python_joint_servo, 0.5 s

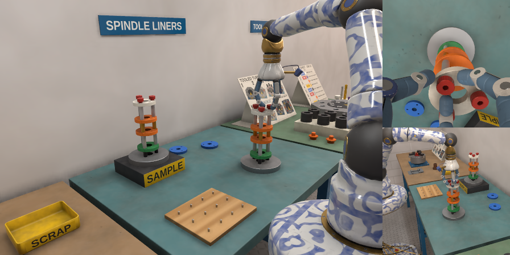R joints 67 36 48 76 -26 79 -104, 468 -314 1057, 0 0 -100, 9 100 0, 31, tips 0 -24 147, 21 12 146, -20 12 147. Torso joints 519. Base. Camera -55 589 1289, 69 -66 -29, -70 -71 -4
arm.servo_j([1.169, 0.624, 0.834, 1.334, -0.460, 1.380, -1.821])
arm.gripper.move(0.031)
arm.move_thumb(0.000, -0.024, 0.147)
arm.move_index(0.021, 0.012, 0.146)
arm.move_middle(-0.020, 0.012, 0.147)
torso.move(0.519)
base.move(0.000, 0.000, 0.000)

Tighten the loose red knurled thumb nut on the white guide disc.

arm.servo_j([1.168, 0.624, 0.831, 1.334, -0.459, 1.379, -1.817])
arm.gripper.move(0.018)
arm.move_thumb(0.000, -0.016, 0.147)
arm.move_index(0.015, 0.009, 0.146)
arm.move_middle(-0.014, 0.008, 0.147)
